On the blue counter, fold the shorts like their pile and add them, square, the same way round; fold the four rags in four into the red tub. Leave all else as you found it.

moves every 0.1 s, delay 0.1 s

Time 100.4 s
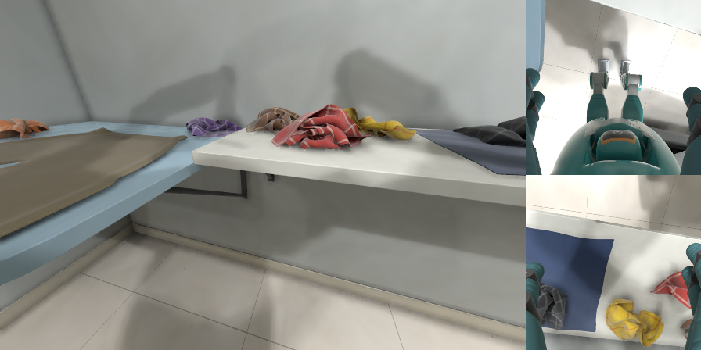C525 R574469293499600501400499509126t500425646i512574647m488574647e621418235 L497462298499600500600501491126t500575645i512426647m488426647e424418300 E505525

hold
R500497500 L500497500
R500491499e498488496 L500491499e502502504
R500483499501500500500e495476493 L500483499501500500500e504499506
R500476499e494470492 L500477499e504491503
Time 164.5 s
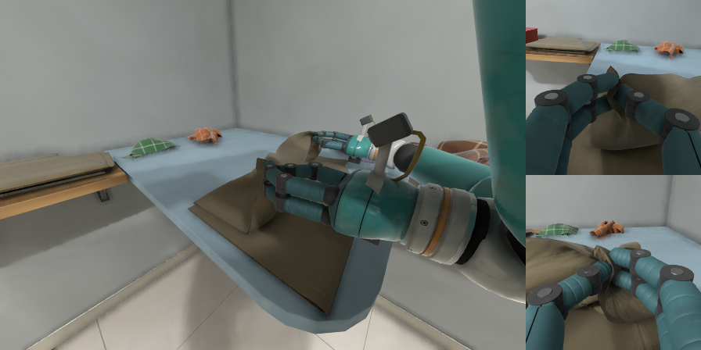C524 R544531380422494563563498578000t500492645i512505646m488505646e574524271 L505525300423502564564499577000t500508645i512496646m488495646e509462262 E500525

hold
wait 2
R508512497496501498500 L504501499499500499500
R508513496494501496500 L506504497497500497500
R509510496493501495500 L508507494495501495500
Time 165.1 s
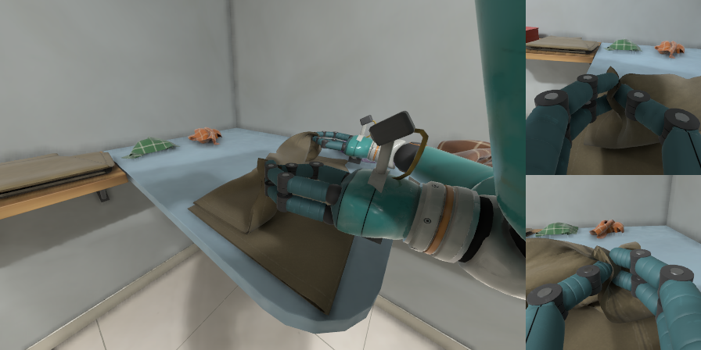C524 R544532380422496563563499578000t500492645i512505646m488505646e574524270 L505525300423503564564499577000t500508645i512496646m488495646e509462262 E500525

R507506497492501494500 L509509492494501494500
R504501498493501492500 L508510492494500493500
R502500497493500491500 L507512491494500493500
R503505496492500492500 L507514491494500493500
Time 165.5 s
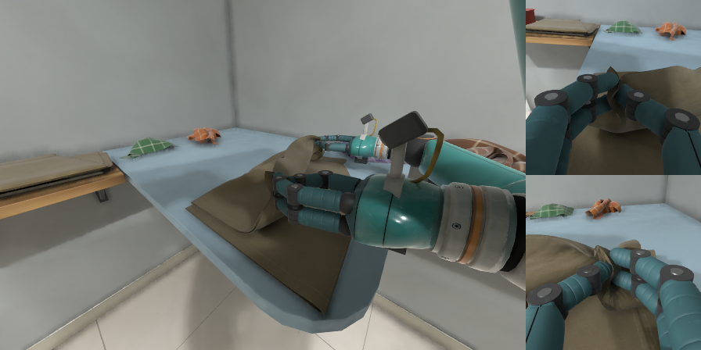C524 R546534378424510564564501577000t500492645i512505646m488505646e577526267 L508528297424515563564500577000t500508645i512496646m488495646e508460262 E500525

R505508495493500492500 L508515491494500494500
R507511494493500492500 L509515491495500495500
R506512493493500493500 L508515491496500495500
R505510494495500494500 L506513492496500495500
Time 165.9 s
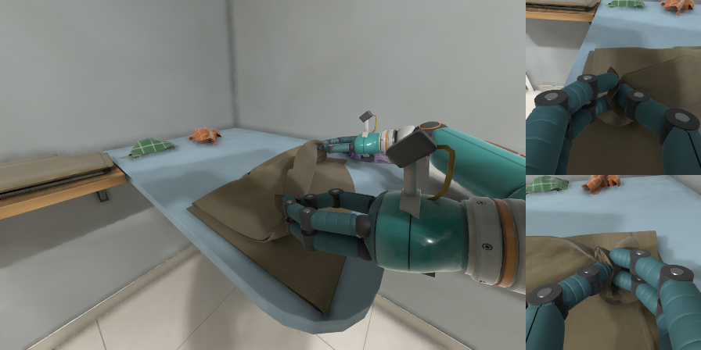C524 R548538376426527562564502576000t500492645i512505646m488505646e581526266 L512535293426527562564500577000t500508645i512496646m488495646e508462262 E500525

R503507496496500495500 L505509494497500497500
R502505498
L501502499499500499500
hold
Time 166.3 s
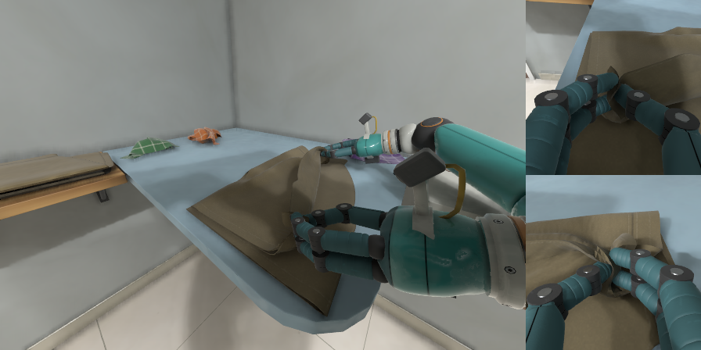C524 R550541374428536560565502576000t500492645i512505646m488505646e584526265 L514539290428533561564500577000t500508645i512496646m488495646e508463262 E500525

hold
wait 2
L499501500
L497502499
hold
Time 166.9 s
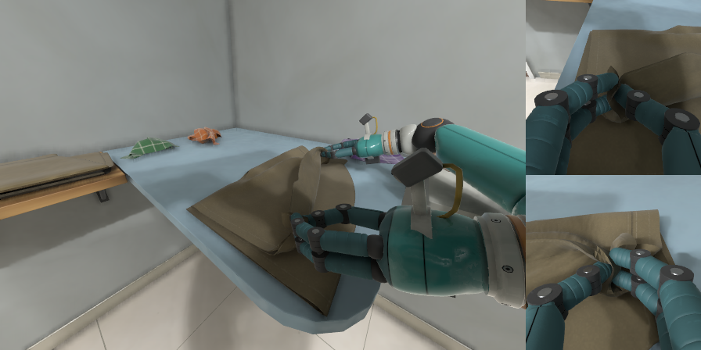C524 R550541374428535560565502576000t500492645i512505646m488505646e584526265 L514539290428534560564500577000t500508645i512496646m488495646e508463262 E500525

L499501499
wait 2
R500500501 L499500499
R501500502t500520488i500486492m500486492 L498500498t500479488i500515492m500514492
R502500502t500500497i500505499m500505499 L498500497t500500497i500495499m500495499
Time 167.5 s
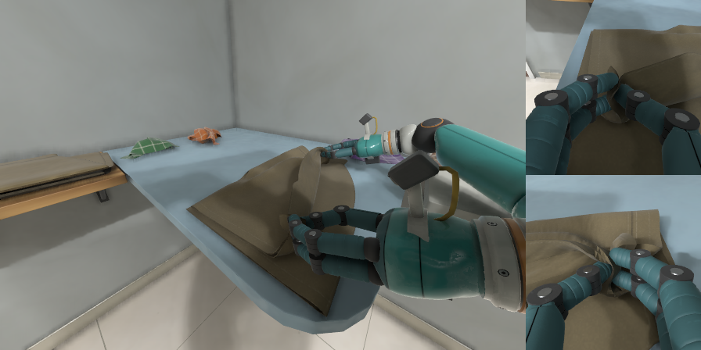C524 R550541374428535560565502576000t500492645i512505646m488505646e584526265 L513540290428534560564500577000t500508645i512496646m488495646e508463262 E500525

R502499502t500479501i500522501m500523501 L498501497t500520501i500478501m500478501
R502499503t500474501i500528501m500525501 L498500498t500526501i500471501m500472501
R502500503t500474501i500526500m500524501 L498500498t500526501i500474501m500474501
R502500502t500488500i500514500m500512500 L499500498t500512500i500486500m500487500
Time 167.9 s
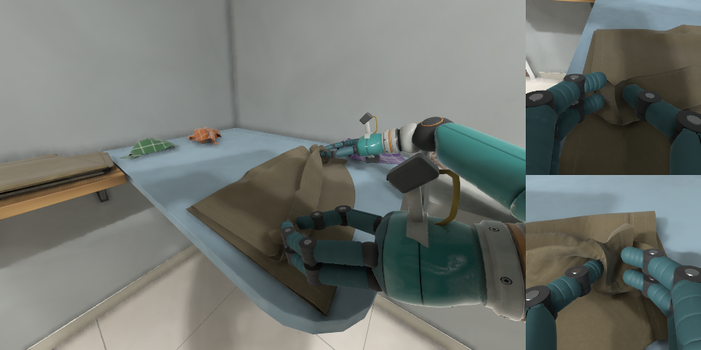C524 R551541375428535560565502576027t500477645i512520647m488521646e584525266 L512540289428534560564501577026t500523645i512480647m488479647e507463263 E500525

R502500502t500497500i500505500 L499500498t500503500m500496500
Rm500501500 L498500498i500499500
R501500502m500499500 L498500498
R502499502t500504500i500496500m500496500 L498500498
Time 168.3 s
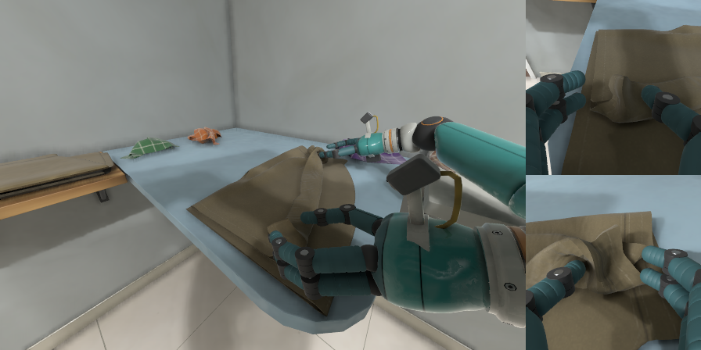C524 R552541376428535560565502576051t500465645i512534647m488533646e584524267 L511540288428534560564500577051t500535646i512467647m488466647e507462263 E500525

R502499502t500507499i500494499m500494499 L498500498
R502500502t500499500i500499500m500501500 L498500498
R502500502t500497500i500502500 L499500498
R502500502 L499500498
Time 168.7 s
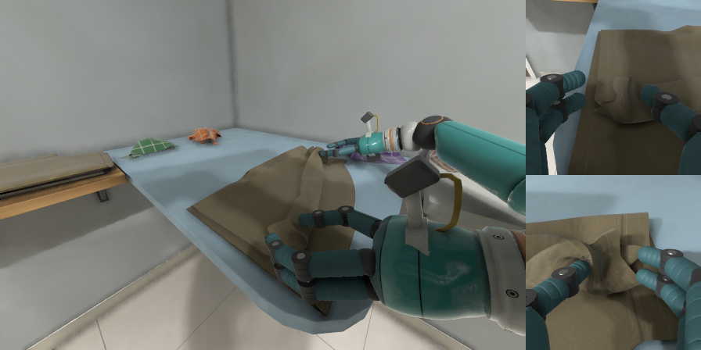C524 R553540377428535560565502576043t500470645i512530646m488529646e584523268 L511540287428534560564500577051t500534646i512467647m488467647e507462263 E500525

R501500502 L498500498
hold
hold
hold
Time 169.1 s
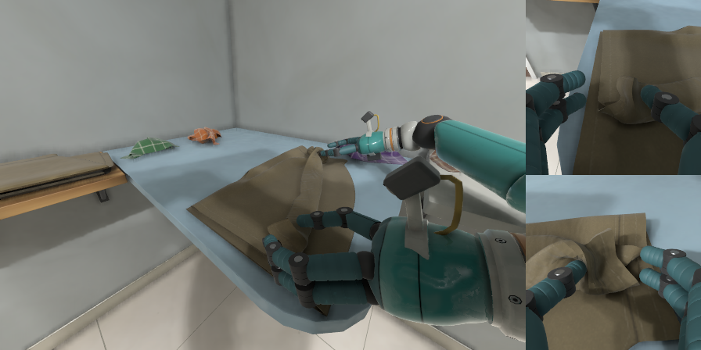C524 R553540378428535560565502576050t500466645i512533646m488533646e584522269 L510540286428534560564500577051t500534646i512467647m488467647e507461263 E500525

R504497497499500498500 L502497498498500498500
R509493494497499495500 L504493496496500495500
R513489490495499493500 L507489494494499492500
R514486488494499491500 L508486493492499490500
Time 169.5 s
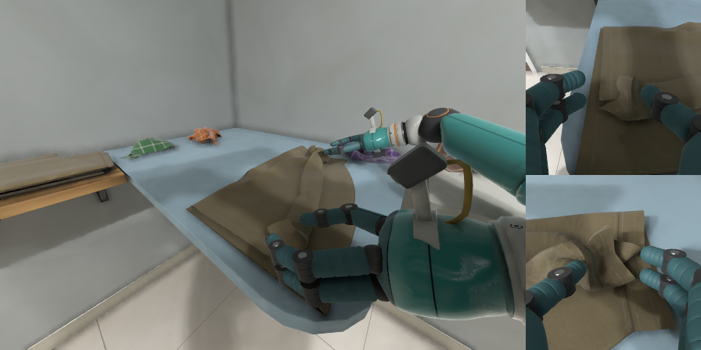C524 R556538376430541558564501577050t500466645i512533646m488533646e586522268 L511538285430540559564500577051t500534646i512467647m488467647e506459264 E500525

R509484488493500490500 L505483496491500489500
R503481491492500490500 L501482501491500489500
R500481492492500490500 L499482503491500489500
R499481492492500490500 L499481504491500490500
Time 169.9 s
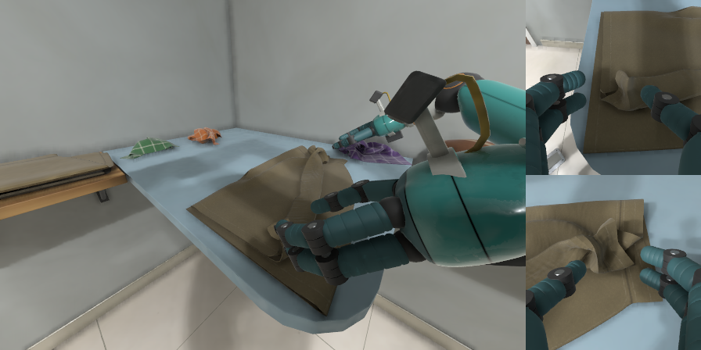C524 R559531371437557553564500577050t500466645i512533646m488533646e593519268 L513531284438559552564500577051t500534646i512467647m488467647e499447270 E500525

R500481492492500491500 L499481504491500490500
R500480492492499491500 L499481504491500489500
R499482492491499490500 L498481504491500489500
R499481492491500490500 L498481504491500489500
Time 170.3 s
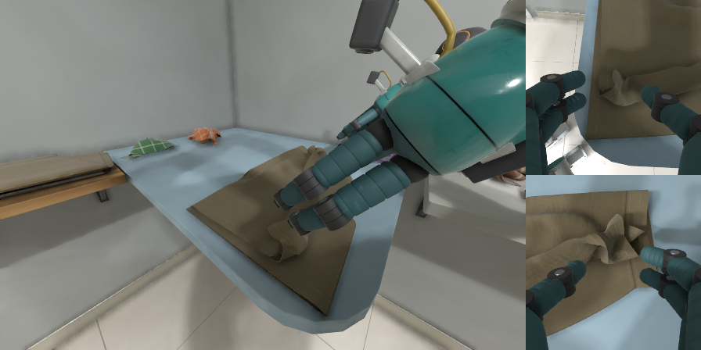C524 R559523367446572545564500577050t500466645i512533646m488533646e596512272 L513523285449575543564500577051t500534646i512467647m488467647e486437277 E500525

R500481492492500490500 L498482504491499489500
R500481492492500490500 L498482504491499490500
R500482492492500490500 L498481504491500490500
R500482493492500491500 L498482504491500490500
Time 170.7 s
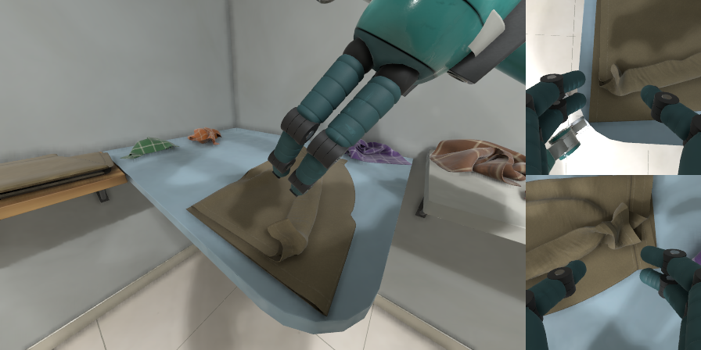C524 R559515363459584535564499577050t500466645i512533646m488533646e596503277 L512515287463587531564500577051t500534646i512467647m488467647e471430282 E500525

R500485494493500493500 L498486503493500491500
R499490496495500494500 L499490502495500494500
R500495498 L500495502497500497500
hold
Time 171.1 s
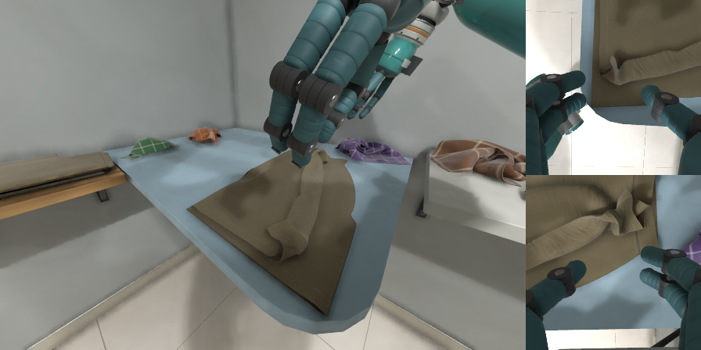C524 R559509361468591527564499577050t500466645i512533646m488533646e594495282 L512509288473594522564500577051t500534646i512467647m488467647e459428285 E500525

hold
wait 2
Lt500506502i500494502m500495502
Lt500519504i500481503m500481503
Lt500531502i500470502m500473502
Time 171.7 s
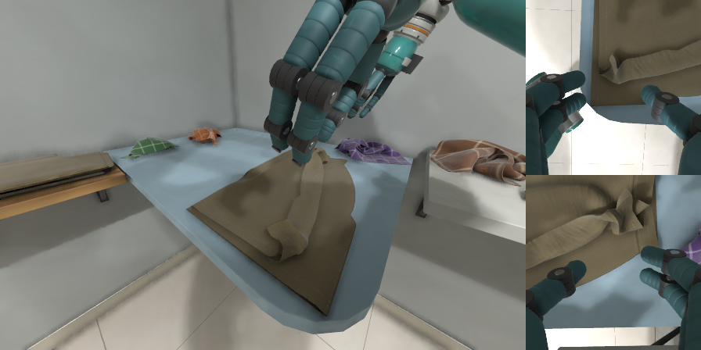C524 R559509361468591527564500577050t500466645i512533646m488533646e594495282 L512509288474594522564500577053t500536646i512466647m488465647e458428285 E500525

Lt500533498i500470499m500466498
Li500477497
Lt500512497i500487497
Lt500505498m500495498
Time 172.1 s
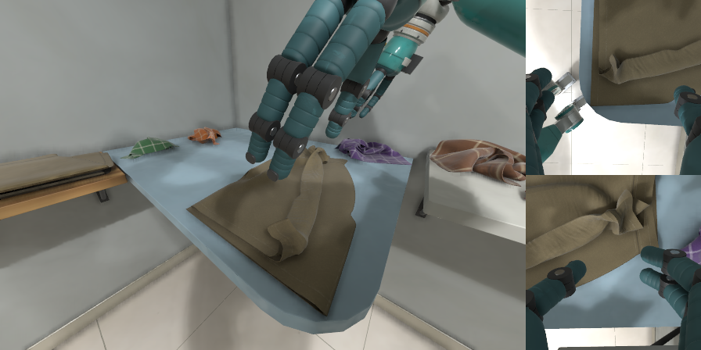C524 R559509361468591527564500577050t500466645i512533646m488533646e594495282 L512509288474594522564500577121t500570647i512433649m488431648e458428285 E500525

Li500497499
hold
Rt500494502i500506502m500506502
Rt500483504i500519503m500519503
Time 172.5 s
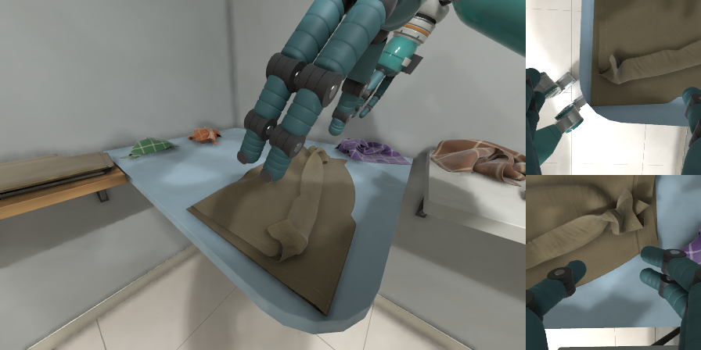C524 R559509361468591527564500577050t500466645i512533646m488533646e594495282 L512509288474594522564500577126t500575645i512426647m488426647e458428285 E500525

Rt500467502i500532502m500528502
Rt500468499i500533499m500534498
Rt500475496
Rt500488497i500512497m500514497
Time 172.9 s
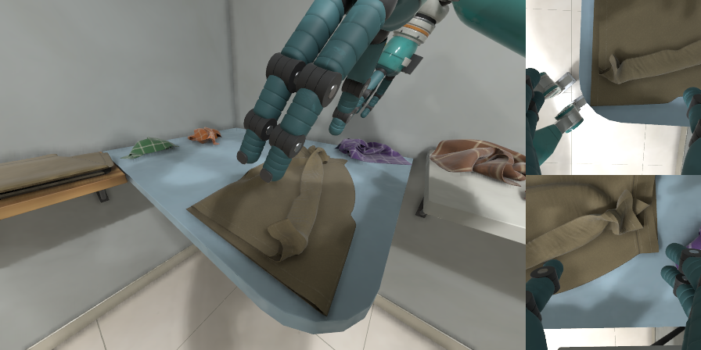C524 R559509361468591527564500577107t500437649i512562650m488560649e594495282 L512509288474594522564500577126t500575645i512426647m488426646e458428285 E500525

hold
hold
R499502501t500504500i500497500m500496500 L499502500t500495500i500504500m500505500
R497504503500500499500t500512500i500488500m500488500 L499505501499500499500t500487500i500512500m500512500
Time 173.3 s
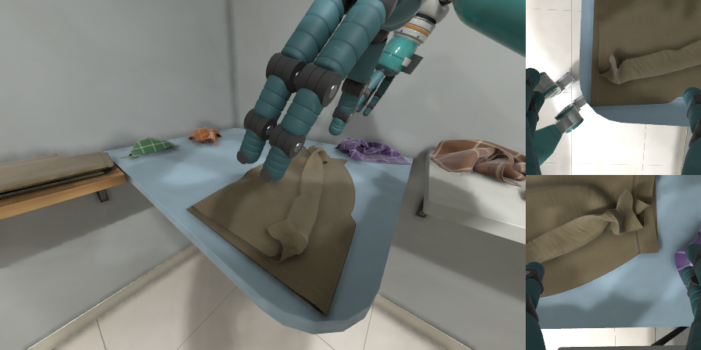C524 R559509361468591527564500577126t500425646i512573647m488573647e594495282 L512509288474594522564500577126t500575645i512426647m488426646e458428285 E500525

R495506505501500498500t500512500m500488500 L498507502498500498500t500487500m500512500
R494507507t500510499i500490499m500489499 L497509502497500497500t500490500i500510499m500511500
R495509507501501498500t500507499i500490499m500489499 L497510502497500496500t500493500i500510499m500511500
R495508508t500506500i500489500m500489500 L497510502497500496500t500495500i500511500m500511500
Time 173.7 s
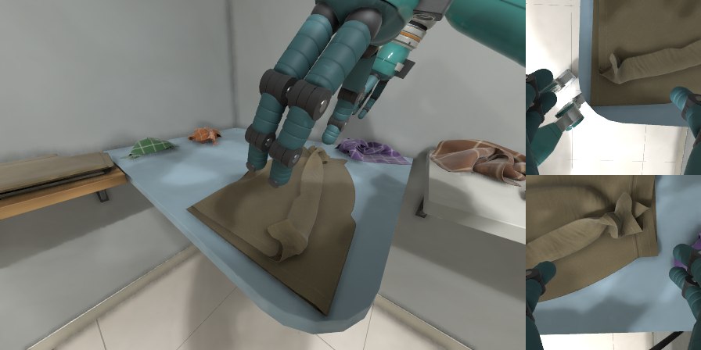C524 R557512363469591528564498577105t500438646i512561647m488560647e592495283 L511512288476595519564500577105t500562645i512439647m488439647e456431287 E500525

R494508507501500499500t500505500i500488500m500487500 L497510502498500497500t500495500i500512500m500511500
R493508507502500498500t500506500i500488500m500487500 L497510503498500497500t500494500i500512500m500511500
R494509507502501498500t500508500i500488500m500488500 L497510502497500497500t500493500i500512500m500512500
R494508507501501498500t500509500i500488500m500488500 L497510502497500497500t500492500i500512500m500512500
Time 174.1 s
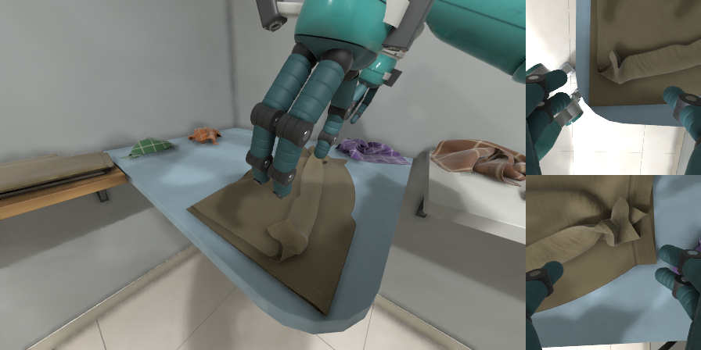C524 R555516366472591530564495576084t500445646i512547647m488546646e590495284 L510517289481597516564500577086t500555646i512452647m488452647e452434289 E500525

R494508507501500498500t500509500i500488500m500488500 L497510503497500497500t500491500i500512500m500512500
R494508507501500498500t500509500i500488500m500488500 L497510503498500497500t500491500i500512500m500512500
R495508508501501498500t500509500i500489500m500494500 L497510502498500497500t500491500i500512500m500512500
R494508507501501499500t500510500i500495500m500495500 L497510502497500497500t500491500i500505500m500505500
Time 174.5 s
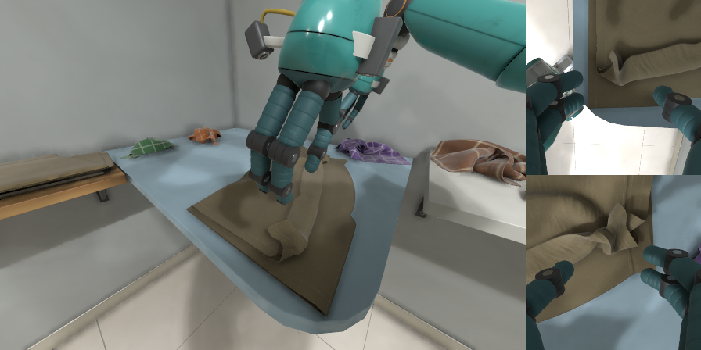C524 R552519369475592531565492576060t500455646i512533647m488532646e587496285 L509522290486598512564500577062t500545646i512466647m488466647e448438291 E500525

R493508507502500499500t500512500i500495500m500496500 L497509503497500497500t500488500i500505500m500505500
R494508507502500498500t500512500 L497510503498500497500t500488500
R495508507501501498500t500503499i500495499m500496499 L498510502498500496500t500497499i500504499m500504499
R495508507501501498500t500511497i500489498m500489498 L498510502497500496500t500489497i500510497m500510497
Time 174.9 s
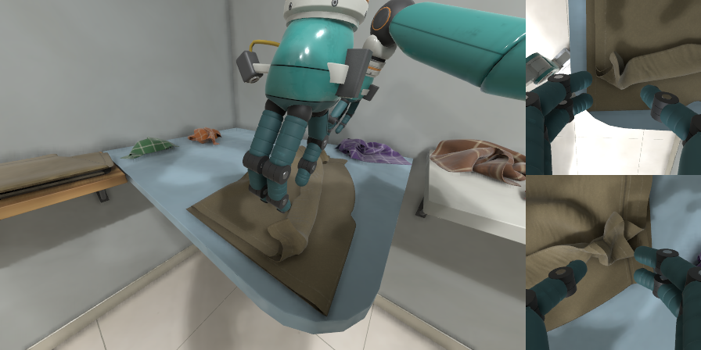C524 R550523373477591534565488575041t500468646i512526647m488526646e584496286 L508526291490599508564500577042t500532646i512474647m488474647e444442292 E500525

R494508507t500503500i500498500m500499500 L497509502497500497500t500497499i500502499m500502499
R494508508502500498500t500511498i500494499m500495499 L497510502497500497500t500488498i500506499m500506499
R494508508t500499501i500506501m500505501 L497510503498500497500t500501502i500495502m500495502
R494508507501501498500t500498501 L497510503498500497500t500502501
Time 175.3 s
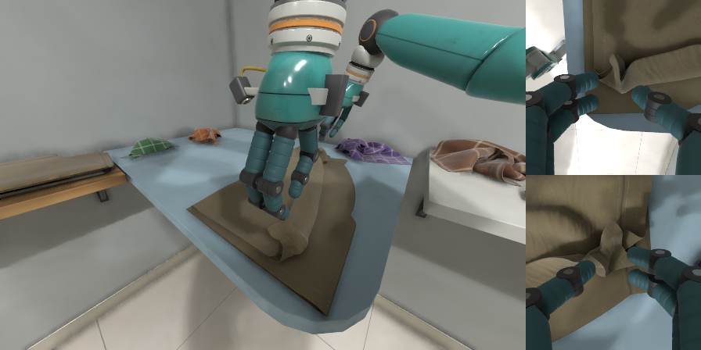C524 R547526376480591535565485574028t500476644i512520646m488521646e580496287 L507530292496600503564500577029t500525644i512479645m488479645e440446293 E500525

R495506505 L498508502498500497500m500495501
R497505504501500499500 L498506501
L499502501499500499500
L500500500
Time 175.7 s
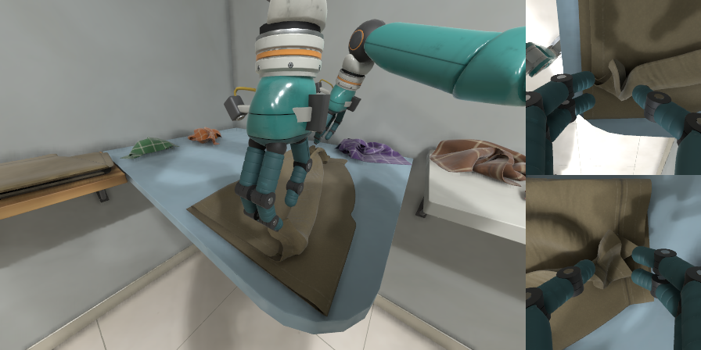C524 R545529379482591537565483574034t500474645i512525647m488525646e577495288 L506534292499600501564500577034t500527645i512475647m488475647e436449293 E500525

hold
hold
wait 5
R499502501 L499503500t500496500i500505500m500505500
R498505502 L498506500
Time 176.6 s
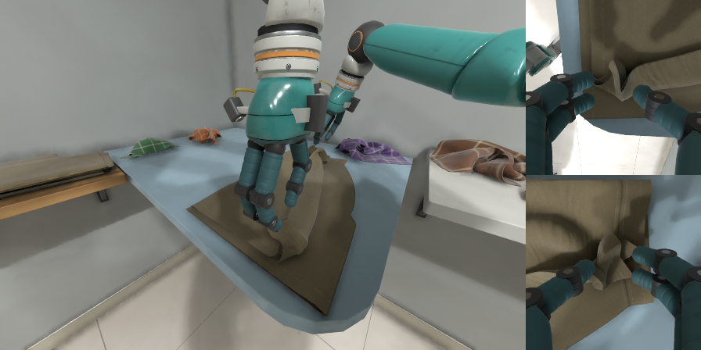C524 R545529379482591537565483574034t500474645i512525647m488525646e577495288 L506534292500600500564500577035t500527645i512475647m488475647e436449293 E500525

R496508503 L497510500t500496500
R495510504 L497512500i500503499
R495511504 L496512500t500491498i500507498m500507498
R495510504 L496512500t500499500i500502500m500502500
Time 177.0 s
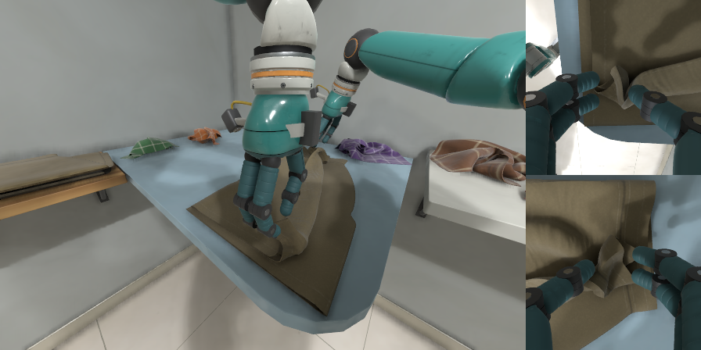C524 R544533380482591537565483574034t500474645i512525647m488525646e575496288 L505538292500600500564500577026t500523645i512480647m488479647e436452294 E500525

R495510504 L496512500t500494499i500506499m500506499
R496510504 L497512500t500503501i500497501m500497501
R497508503 L497510500
R497506502 L498507500
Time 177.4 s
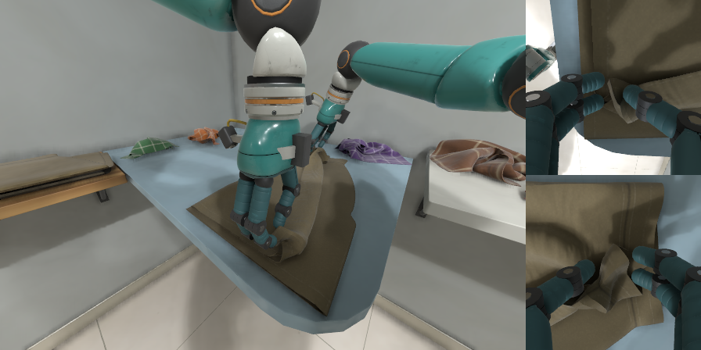C524 R542537382482591537565483574034t500474645i512525647m488525646e572496289 L503543292500600500564500577017t500518644i512484646m488484646e435455294 E500525

R498503501 L499503500
L500501500
hold
hold
Rt500505500i500495500m500496500 Lt500496500i500505500m500505500
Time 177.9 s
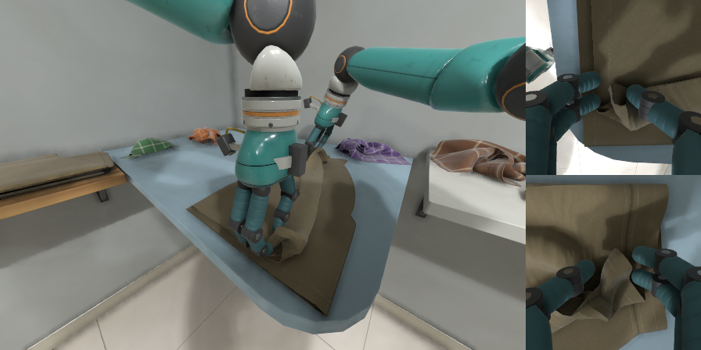C524 R541539382482591537565483574034t500474645i512525647m488525646e571495289 L502545292500600500564500577024t500521645i512480647m488480647e434456294 E500525

hold
Rt500505500i500495500m500496500 Lt500496500i500505500m500505500
Rt500505500i500495500m500496500 Lt500496500i500505500m500505500
Rt500505500i500495500m500496500 Lt500496500i500505500m500505500
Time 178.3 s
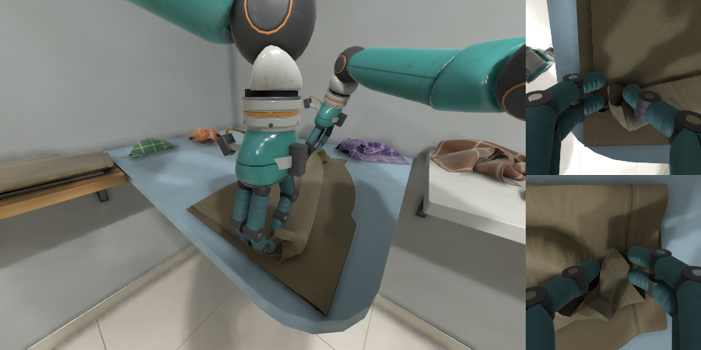C524 R541539382482591537565483574025t500479645i512521647m488521646e571495289 L502545292500600500564500577015t500517645i512485647m488485647e434456294 E500525

Rt500505500i500495500m500496500 Lt500496500i500505500m500505500
Rt500505500i500495500m500496500 Lt500496500i500505500m500505500
Rt500505500i500495500m500496500 Lt500496500i500505500m500505500
Rt500505500i500495500m500496500 Lt500496500i500505500m500505500
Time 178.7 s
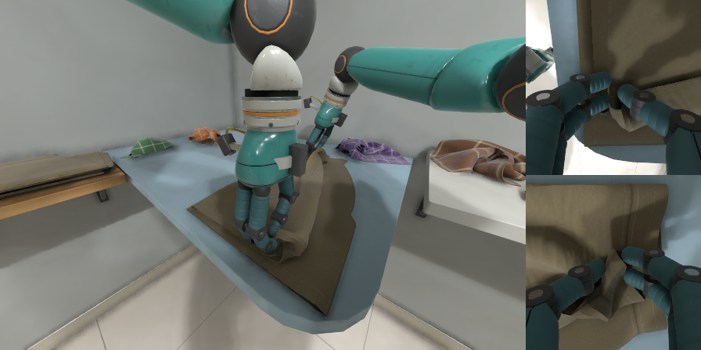C524 R541539382482591537565483574013t500486645i512514647m488516646e571496289 L502545292500600500564500577003t500512645i512491647m488491647e435456294 E500525

Rt500505500i500495500m500496500 Lt500496500i500505500m500505500
Rt500505500i500495500m500496500 Lt500496500i500506500m500506500
Rt500505500i500495500m500496500 Lt500496501i500506500m500506500
Rt500505500i500494500m500495500 Lt500495500
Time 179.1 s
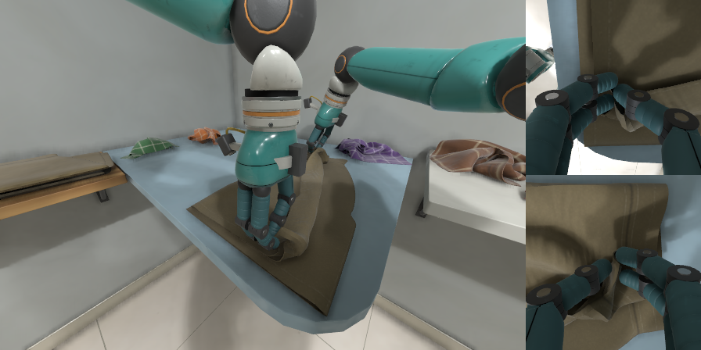C524 R541539382482591537565483574004t500491646i512510647m488512646e571496289 L502545292500600500564500577000t500509646i512497647m488495648e435456294 E500525

Rt500505500i500494500m500495500 Lt500494499
Rt500506500i500494500m500495500 Lt500496498i500503499m500505498
Rt500506499i500493499m500494500 Lt500486493i500510495m500514494
Rt500502498m500493499 Lt500476486i500518490m500522488
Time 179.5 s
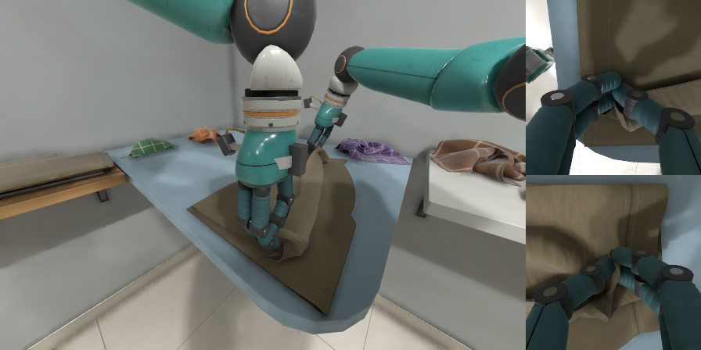C524 R541539382482591537565483574000t500493647i512507649m488509648e571495289 L502545292500600500564500577000t500508647i512499648m488495649e434456294 E500525

Rt500502498i500495498m500492499 Lt500469480i500523486m500528484
Rt500505498i500495498m500496499
Rt500517493i500487494m500490495 Lm500527484
Rt500527486i500480489m500482490 Lt500471481i500518488
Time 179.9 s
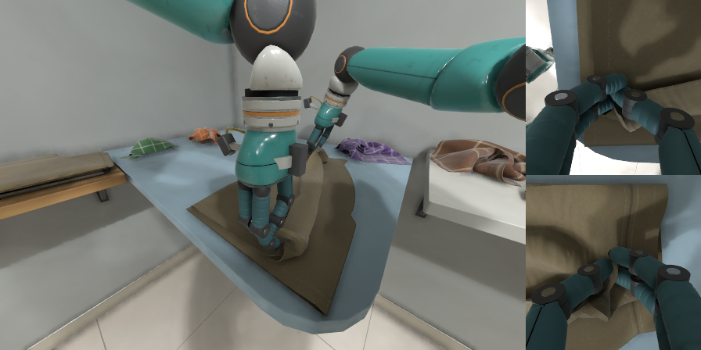C524 R541539382482591537565483574000t500492647i512505648m488507648e571495289 L502545292500600500564500577000t500506646i512504645m488496648e434456294 E500525

Rt500533479i500474485m500476486
Ri500474485
Rt500530480
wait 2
R502498500501500502500 L501498499501500501500
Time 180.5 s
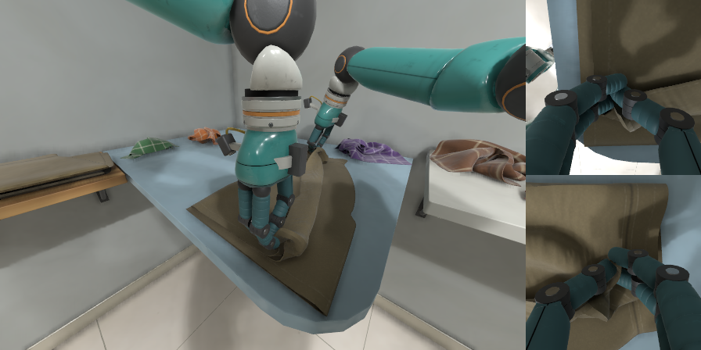C524 R541539382482591537565483574000t500495646i512504647m488507647e571495289 L502545292500600500564500577000t500506646i512504645m488496648e434456294 E500525

R504495500503500503500 L502495497502500502500
R507492500504500503500 L503492495503500504500
R507490500505500504500 L504490494504500505500
R508489500506500505500 L504489493504500505500
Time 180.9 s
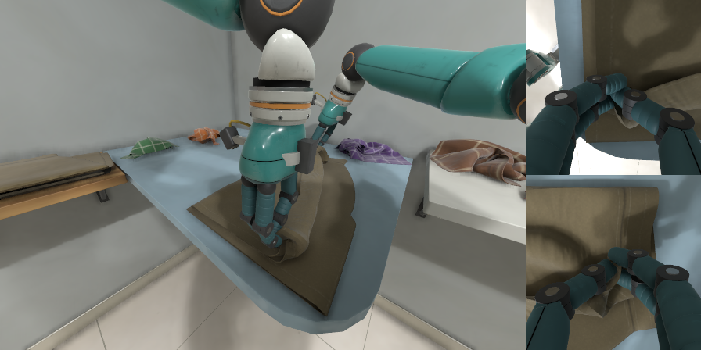C524 R543536382479589541566482573000t500495646i512503647m488507647e574498288 L503543291496600504564500577000t500506646i512504645m488496648e437454294 E500525

R509489499505500505500e518506493 L504489493504500505500
R509490499505500504500 L504489493504500505500
R510493500505499504500 L505491493504500505500
R511498500505499504500 L506496491504500505500
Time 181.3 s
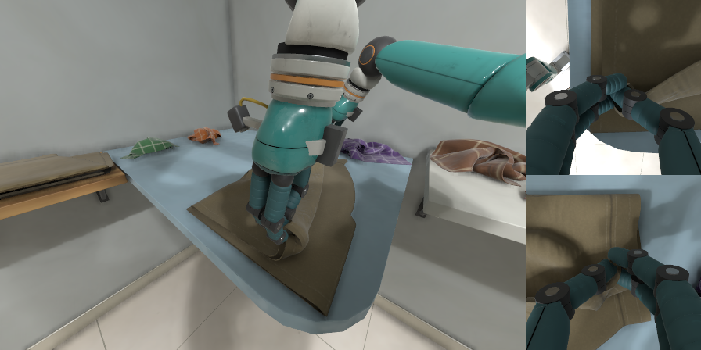C524 R546532382473583548567481572000t500495646i512503647m488507647e581501285 L505538288488599510564500577000t500506646i512504645m488496648e444449294 E500525

R513502499504500503500 L507499490505500506500
R514504499504500503500 L508501489505500506500e529494495
R514504500505500503500 L509501489505500506500
R514505500504500503500 L508502489505500506500
